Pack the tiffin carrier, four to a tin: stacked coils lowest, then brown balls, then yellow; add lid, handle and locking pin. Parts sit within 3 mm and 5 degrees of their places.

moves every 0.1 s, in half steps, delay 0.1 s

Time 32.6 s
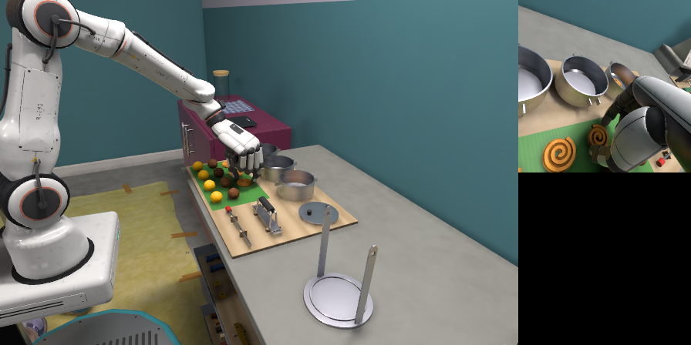C527 R488616479500600500593499463023t521535677i521598678m509561603r486557593l470555583e397500419

R500476500t500502500
R498480498
R498488500
hold
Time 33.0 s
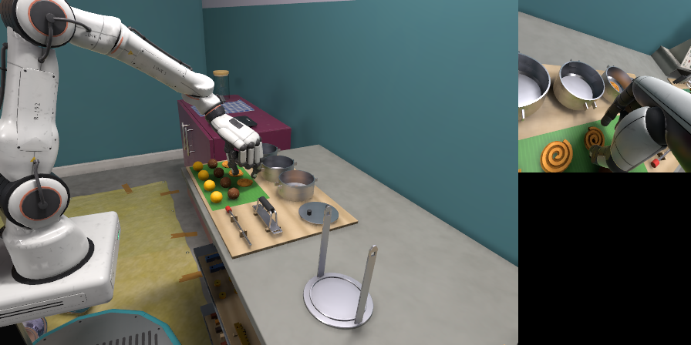C527 R488611479501600500593499463023t521535677i521598678m509562605r486557594l470555584e395499417

hold
hold
R500514498
R502526496
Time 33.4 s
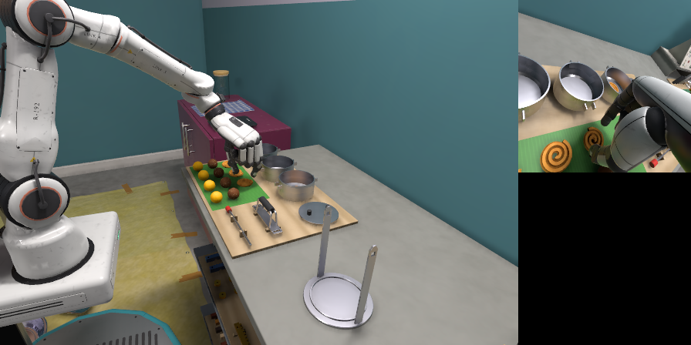C527 R488610479501600500593499463023t521536677i521598678m509562605r486557594l470555585e395499417

R502530498
R502524500
R500514498
hold
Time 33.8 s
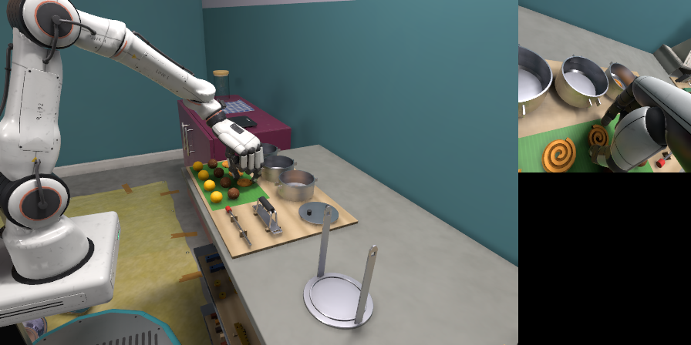C527 R488616479500600499593499463023t521536677i521598678m509562605r486557594l470555585e397500419

hold
Rt500503500i500495500
Rt500505500i500493500
Rt500505500i500493500
Rt500506499i500498499
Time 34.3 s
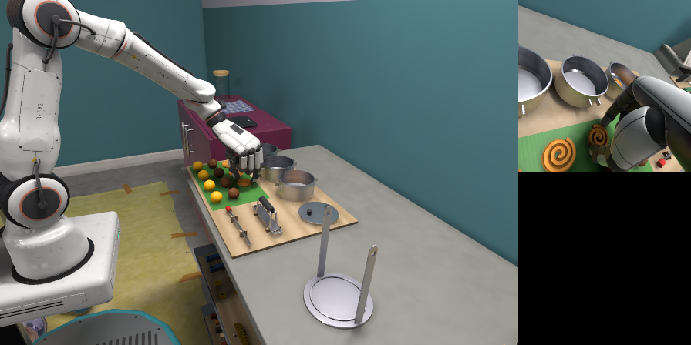C527 R488616479500600500593500463020t521537677i521595679m509562605r486557594l470555585e397500419

Rt500507499
hold
hold
Rt500499500
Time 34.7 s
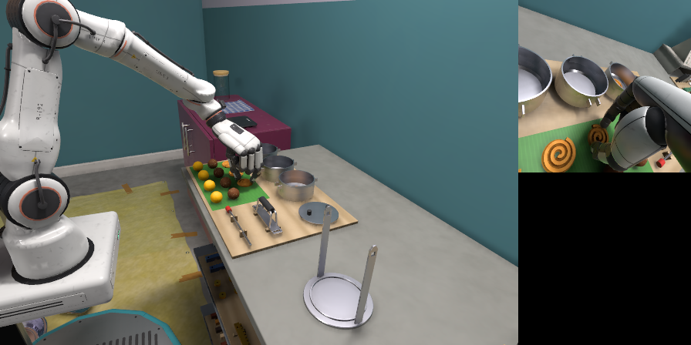C527 R488616479500600500593500463014t521542676i522592678m509562606r486557594l470555585e397500419

Rt500503499i500497499m500500498r500500499l500500499
Rt501507498i501493498m500499495r500500496l501500496
Rl501501496
Rm500500495r500500496l501501496
Ri500495499m500500495r500500496l501501496
Rr500500496
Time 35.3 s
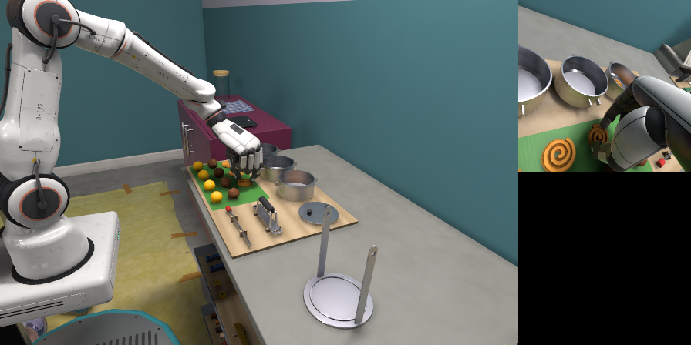C527 R488616479500600500593500463013t521542676i522591677m509562600r486557589l470556580e397500419

Rm500500496r500501496l500501497
Rt501509498i501492498m500500496r500501496l500501497
Rt501518495i502484495m500500496
R500502500t502522494i503480494m500500497r499501498l500501498
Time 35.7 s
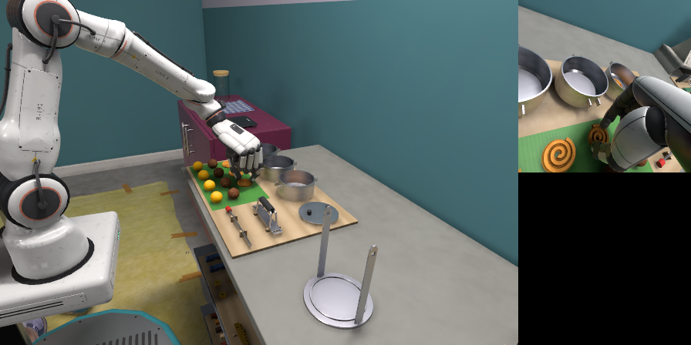C527 R488616479500600500593499463013t521542676i522590677m509562594r486557584l470558575e397500419

Rt501516496i502486496m500500502r499500502l500500501
R500500498500500500500t501503499i501498499r500500505l500499502
Rt500494500i499506500m499500510r500499505l501498508
Rt500492501i499508501l500499505
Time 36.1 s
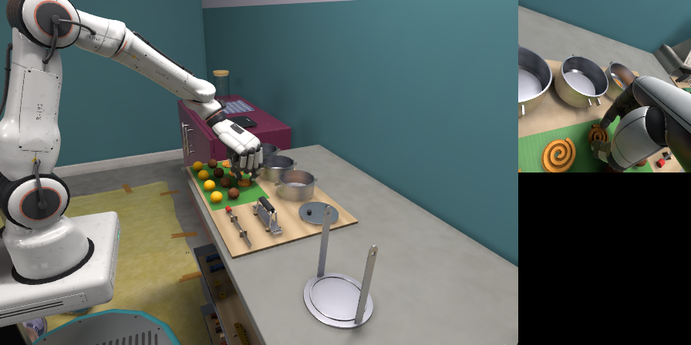C527 R488616479500600500593500463011t522544676i522590677m509562595r486557587l469557577e397500419

R498502500t500491501m500500507r500500503l500500504
R498500500t500496500i500502500r500500503l500500503
R498490500t500499500i500499500m500500503r500500503l501499503
R500480500t500501500r500500503
